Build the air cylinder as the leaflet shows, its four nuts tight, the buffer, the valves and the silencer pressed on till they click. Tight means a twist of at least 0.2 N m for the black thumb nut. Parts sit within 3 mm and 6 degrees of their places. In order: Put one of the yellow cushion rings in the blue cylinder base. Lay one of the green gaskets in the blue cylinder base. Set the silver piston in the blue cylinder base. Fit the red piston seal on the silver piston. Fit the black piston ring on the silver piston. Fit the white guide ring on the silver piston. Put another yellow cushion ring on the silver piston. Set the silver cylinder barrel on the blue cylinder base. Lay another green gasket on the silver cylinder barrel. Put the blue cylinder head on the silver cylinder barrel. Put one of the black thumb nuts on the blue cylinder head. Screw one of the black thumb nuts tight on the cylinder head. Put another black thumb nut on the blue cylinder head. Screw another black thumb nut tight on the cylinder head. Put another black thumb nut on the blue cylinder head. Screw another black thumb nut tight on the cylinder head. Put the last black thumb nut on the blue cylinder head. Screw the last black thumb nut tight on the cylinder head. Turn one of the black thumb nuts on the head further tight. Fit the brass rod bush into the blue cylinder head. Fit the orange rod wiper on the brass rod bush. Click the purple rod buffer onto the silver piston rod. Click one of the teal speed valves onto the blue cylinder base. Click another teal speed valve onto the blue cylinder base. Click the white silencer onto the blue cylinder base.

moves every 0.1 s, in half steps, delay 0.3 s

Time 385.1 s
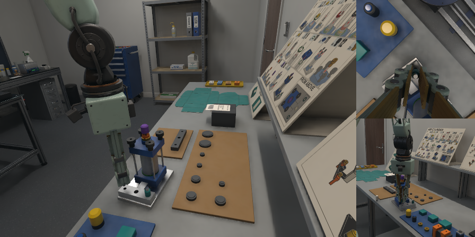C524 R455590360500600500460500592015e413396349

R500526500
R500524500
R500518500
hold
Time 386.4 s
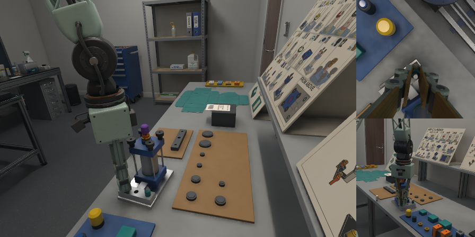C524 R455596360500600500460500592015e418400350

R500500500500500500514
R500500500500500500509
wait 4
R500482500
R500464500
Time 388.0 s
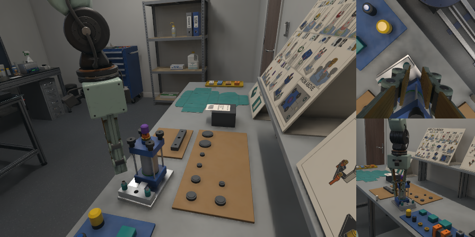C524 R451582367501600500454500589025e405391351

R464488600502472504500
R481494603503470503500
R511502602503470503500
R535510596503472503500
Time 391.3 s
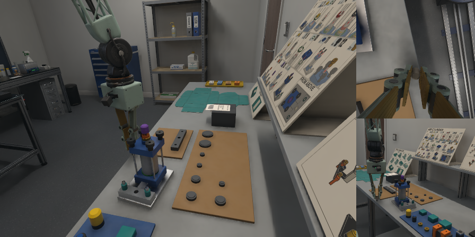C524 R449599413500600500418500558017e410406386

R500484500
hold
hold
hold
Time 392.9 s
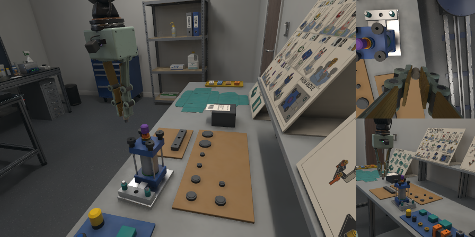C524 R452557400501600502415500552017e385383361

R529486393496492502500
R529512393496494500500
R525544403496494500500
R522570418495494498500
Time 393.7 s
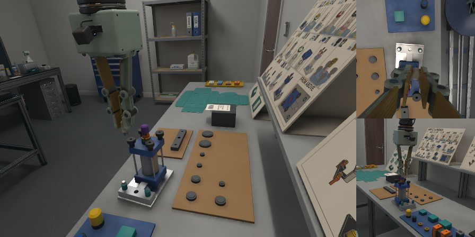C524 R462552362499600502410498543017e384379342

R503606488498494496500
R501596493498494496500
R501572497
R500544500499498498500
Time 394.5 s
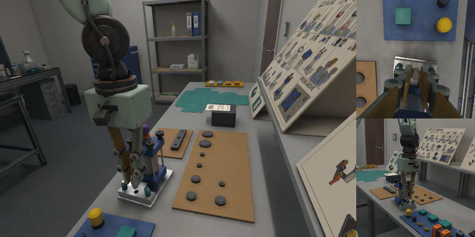C524 R463588356500600500407500537017e414396345

R500502500
R500510500
R500520500
R502526499
R502528499
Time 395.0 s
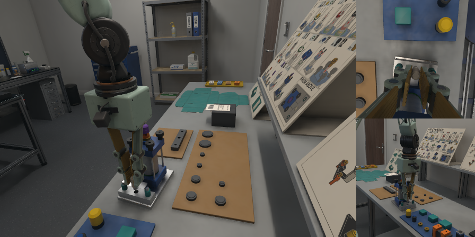C524 R463588356500600500407500537017e415397346

R500526500
R500522500
R500518500
hold
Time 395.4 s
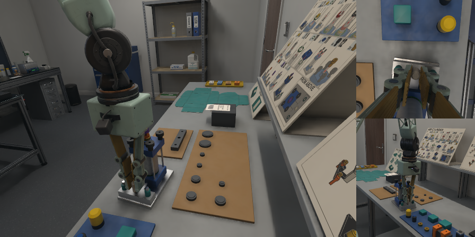C524 R464593356499600500407499537017e419400346

hold
R500512500
R500506500
R500502500
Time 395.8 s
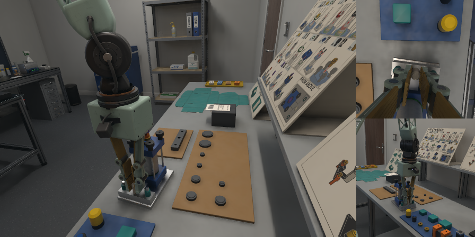C524 R464594356500600500407500537017e420400346

R500498500
hold
R500496500
hold
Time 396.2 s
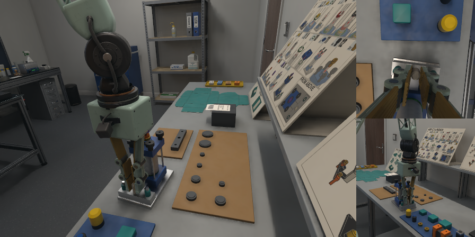C524 R464594356500600500407500537017e420400346

hold
R500498500
R500500500500500500515
R500500500500500500509
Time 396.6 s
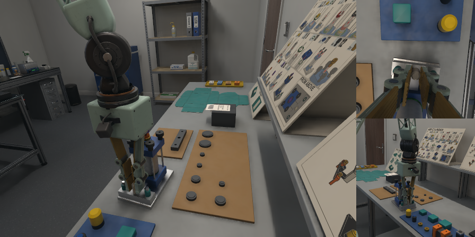C524 R464594356500600500407500537017e420400347

R500500500500500500500
hold
hold
hold
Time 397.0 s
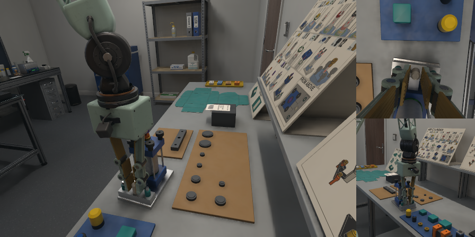C524 R464594356500600500407500537026e420400347

R500484500
R500466500
R499444498
R498434496
R493418484
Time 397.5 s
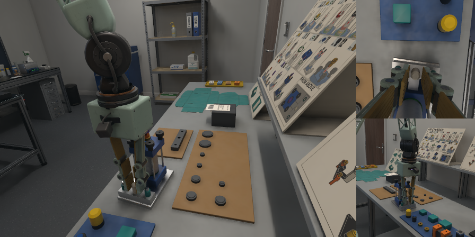C524 R464594356500600500407500537026e419400346

R489410470500500500540
R484408459501500502540
R482410455499500503540
R481410454499500503540
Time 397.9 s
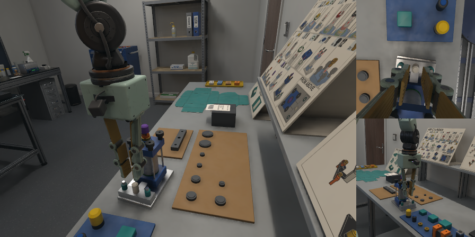C524 R463582356501600500407500537026e407391343

R481412454499500503540
R482420455
R485432463
R489452474
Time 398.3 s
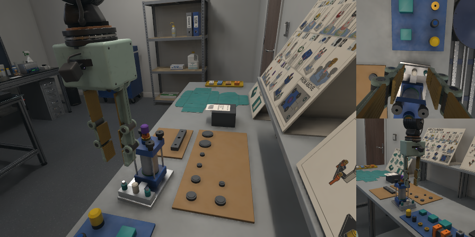C524 R460560346501600501407501537055e389381335

R494470483
R499488492
hold
hold
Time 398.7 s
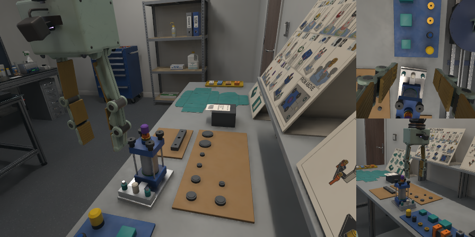C524 R456546339501600501407500537080e375375330

hold
hold
hold
hold
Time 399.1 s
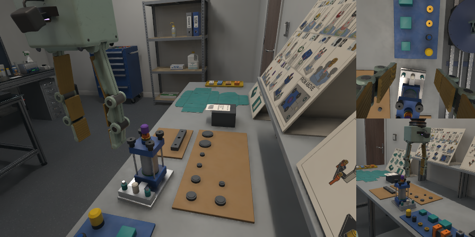C524 R456544338500600501407500537080e374375330

hold
hold
hold
hold
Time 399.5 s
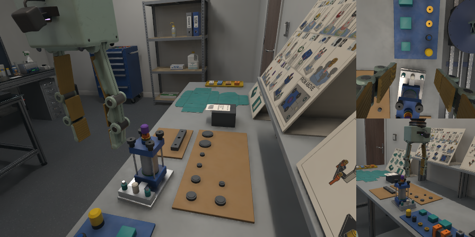C524 R456544338500600500407500537080e375375330

hold
hold
hold
hold
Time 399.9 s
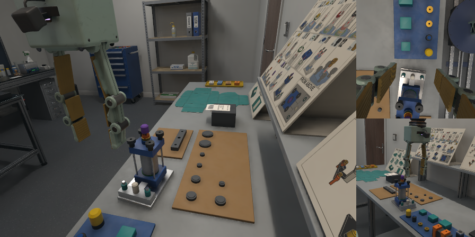C524 R456544338500600500407500537080e375375330

done
